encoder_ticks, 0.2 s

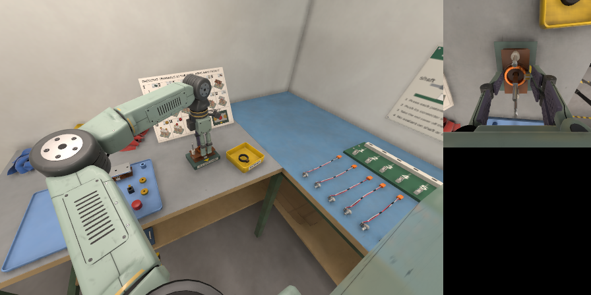R joints -19 104 87 88 76 94 18, 719 -246 873, 0 1 -100, -100 -2 0, 54. Torso joints 580. Base. Camera 228 -44 1319, 65 -39 -65, -52 -86 0
1833,3236,3039,3054,2909,3112,2257,54,580,0,0,2048

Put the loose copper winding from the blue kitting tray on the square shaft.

1831,3236,3038,3058,2910,3110,2253,64,580,0,0,2048
